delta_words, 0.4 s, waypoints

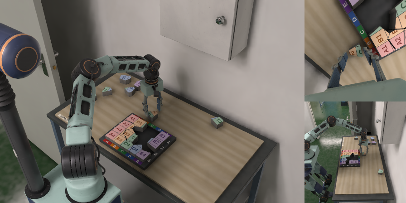R -35 1204 1346, 0 100 1, -87 0 -50, 62. Base. Camera 2094, -2 65 76, 100 3 0

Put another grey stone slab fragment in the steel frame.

R down 10 ccw 1 close 21 B500500500
